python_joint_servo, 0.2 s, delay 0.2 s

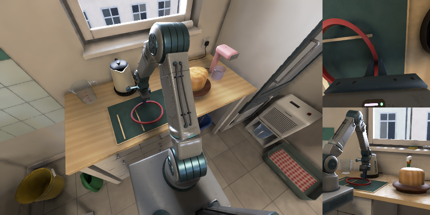R joints 8 36 13 110 -8 35 -84, 540 30 41, 0 6 -100, 100 4 0, 10. Torso joints 573. Base. Head -22 53. Camera -7 122 696, 56 -23 -80, -37 -93 0
arm.servo_j([0.148, 0.629, 0.231, 1.924, -0.132, 0.603, -1.466])
arm.gripper.move(0.010)
torso.move(0.573)
base.move(0.000, 0.000, 0.000)
head.move(-0.384, 0.924)

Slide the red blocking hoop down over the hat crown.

arm.servo_j([0.188, 0.523, 0.135, 1.914, -0.022, 0.720, -1.224])
arm.gripper.move(0.000)
